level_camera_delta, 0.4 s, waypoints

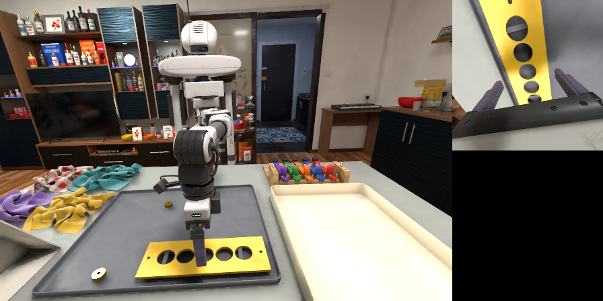R -67 343 376, 0 100 0, -4 0 100, 106. Base. Camera 411, -1 33 95, 100 4 0

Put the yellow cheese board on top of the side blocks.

R499539500500500500500
